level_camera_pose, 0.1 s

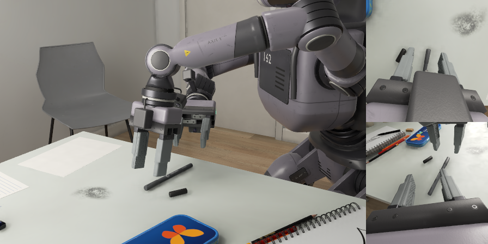R 8 333 892, -16 33 -93, -99 -2 17, 50. L -74 345 777, -16 97 -19, -76 0 65, 50. Camera 399, -1 31 95, 100 2 0
R502583473484533407401498517050 L482586444484597481424500565050

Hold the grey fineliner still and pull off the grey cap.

R501587470483531406402502518050 L481588446484597481424500565050
